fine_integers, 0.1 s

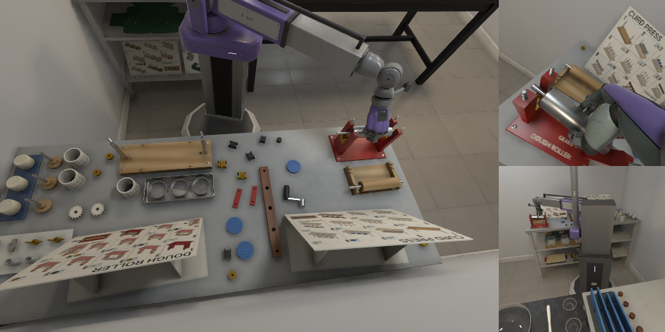R 404 706 977, -20 4 -98, 95 25 -18, 33, tips 17 22 122, 24 70 123, 5 69 123, -7 29 64, -17 32 56. Base. Camera 992 273 1705, -44 -1 -90, -16 98 7
40358,70566,97706,-18153,-23397,1368,3312,1653,2152,12199,2382,6987,12303,529,6940,12291,-749,2891,6353,-1702,3157,5647,0,0,0

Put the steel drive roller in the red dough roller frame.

40414,70235,97391,-18206,-23444,1460,1850,2083,5975,10487,2138,4733,11612,505,4951,11490,-773,2922,6222,-1600,3081,5806,-23,7,-1
